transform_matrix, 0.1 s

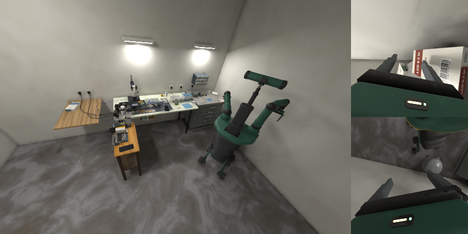R 322 -314 273, 0 0 -100, 0 100 0, 110. L 760 492 101, 85 31 -42, -40 -13 -91, 80. Base. Camera -1548 -83 1105, 63 47 -61, 66 -74 12
right matrix: -1.000 0.000 -0.003 0.322 0.000 1.000 -0.001 -0.314 0.003 -0.001 -1.000 0.273; gripper: 0.110
left matrix: 0.334 -0.402 0.852 0.760 -0.942 -0.130 0.308 0.492 -0.013 -0.906 -0.423 0.101; gripper: 0.080
base: 0.000 0.000 0.000

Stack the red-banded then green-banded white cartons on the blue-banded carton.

right matrix: -1.000 0.000 -0.001 0.321 0.000 1.000 0.001 -0.314 0.001 0.001 -1.000 0.273
left matrix: 0.418 -0.285 0.863 0.736 -0.908 -0.103 0.406 0.476 -0.027 -0.953 -0.302 0.106
